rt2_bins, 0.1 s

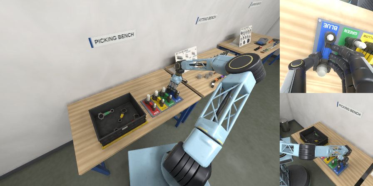R 740 -285 895, -2 1 -100, -56 83 2, 18, tips 0 -25 175, 30 21 177, 0 17 178, -30 16 177. Base. Camera 19 191 1669, 67 -10 -73, -15 -99 0

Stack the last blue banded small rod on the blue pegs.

0 128 128 127 128 128 128 249 128 119 131 128 133 130 128 135 130 128 132 130 128 128 128
